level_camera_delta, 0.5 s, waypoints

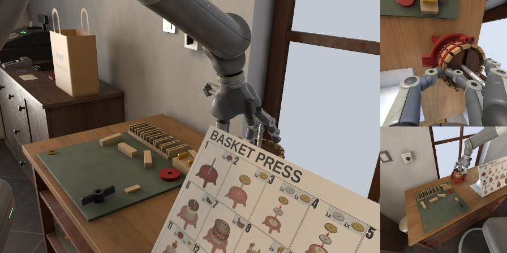R 134 362 757, 21 97 14, 80 -25 55, 1, tips 0 -13 175, 30 100 175, 0 11 178, -30 95 176. Base. Camera 1316, 1 38 93, 100 -3 0

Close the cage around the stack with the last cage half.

R501506501500500500499t500506498i500500500m500489496r500500500 B500500500
